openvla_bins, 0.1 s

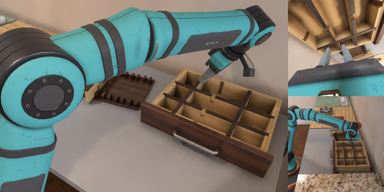R 207 -62 827, -35 53 77, -68 43 -60, 36. Camera 588, 4 -79 -62

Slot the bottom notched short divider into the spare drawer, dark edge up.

111 124 132 128 140 136 83
